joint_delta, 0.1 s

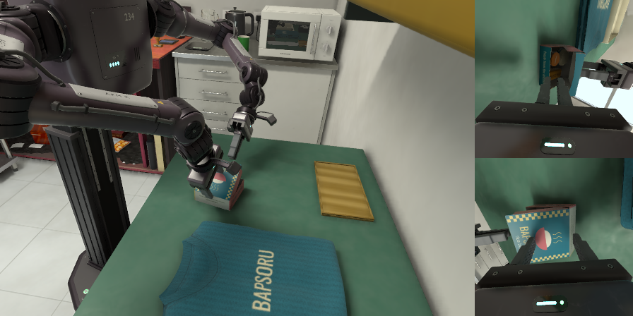R joints 89 41 -113 110 -41 5 153, 416 -26 73, -3 50 -86, 5 -86 -51, 70. L joints 50 68 -75 112 -40 17 131, 408 111 86, 4 -77 -64, 3 -63 77, 12. Torso joints 740. Base. Camera 724 -602 568, -33 78 -53, 91 41 4

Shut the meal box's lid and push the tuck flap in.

R484474496482498479501500 L500498500500498494500500 B500500500
